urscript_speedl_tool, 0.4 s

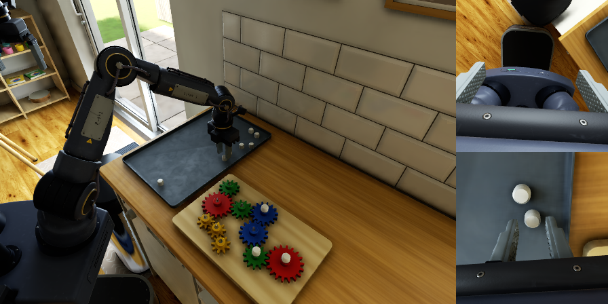R -27 680 743, 0 100 0, 72 0 -70, 32. L -600 341 755, 0 100 0, 100 0 1, 110. Base. Camera 1627, -1 67 74, 100 2 0

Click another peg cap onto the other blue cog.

speedl(in_tool([0.001, 0.001, 0.036, 0.00, 0.00, 0.00]), a=5) # right
rq_move(181) # right
speedl(in_tool([0.000, 0.000, 0.000, 0.00, 0.00, 0.00]), a=5) # left
rq_move(0) # left
set_base([0.000, 0.000, 0.000])
